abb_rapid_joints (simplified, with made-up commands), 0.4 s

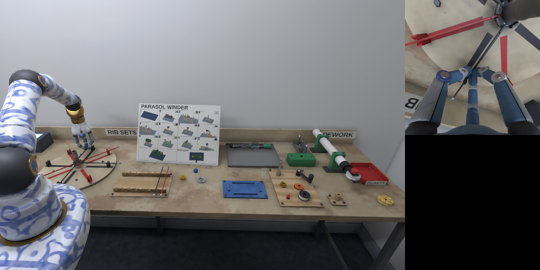R joints -24 63 -12 66 13 53 -81, 630 172 57, 1 -1 -100, -1 100 -1, 0, tips 0 -9 147, 5 5 146, -6 5 145. Torso joints 591. Base. Camera -345 -481 681, 87 4 -49, 4 -100 -1
MoveAbsJ [-23.5,62.7,-12.3,65.5,13.1,52.6,-80.7], v10, fine, tool0;
g_MoveTo 0.0;
Set_thumb [0.0,-9.2,146.6];
Set_index [4.8,4.6,145.6];
Set_middle [-6.0,4.6,145.3];
Set_torso [591.2];
Set_base [0.0,0.0,0.0];

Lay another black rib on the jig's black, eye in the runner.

MoveAbsJ [-25.2,64.0,-15.0,65.0,15.2,52.8,-81.4], v30, fine, tool0;
g_MoveTo 7.1;
Set_thumb [0.0,7.5,136.6];
Set_index [-12.9,-7.6,132.6];
Set_middle [10.6,-7.2,132.8];
Set_base [-0.1,0.2,0.0];
